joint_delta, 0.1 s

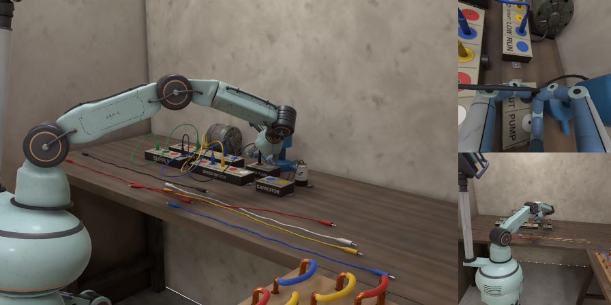R joints 35 55 49 58 80 -25, 627 -221 63, 39 66 -64, 88 -48 3, 7, tips 0 -14 133, 8 6 130, -5 9 131. Torso joints 134. Base. Camera -760 -1315 560, 72 64 -26, 66 -75 -1

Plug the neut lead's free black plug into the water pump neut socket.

R499503495494499505493t500510493i492494494m505492494 B500500500
